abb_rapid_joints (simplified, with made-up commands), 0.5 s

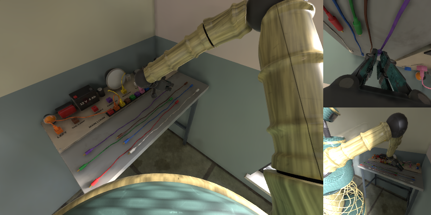R joints 119 6 47 105 -107 -84 -39, 782 -21 54, 57 -54 -62, 70 71 2, 11. Torso joints 569. Base. Camera 130 2 567, 68 2 -74, 3 -100 0
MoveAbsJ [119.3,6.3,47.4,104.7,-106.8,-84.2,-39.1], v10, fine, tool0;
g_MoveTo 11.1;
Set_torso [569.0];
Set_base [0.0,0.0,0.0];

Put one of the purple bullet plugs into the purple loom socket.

MoveAbsJ [121.4,11.4,56.8,97.2,-90.1,-85.5,-40.7], v200, fine, tool0;
g_MoveTo 5.6;
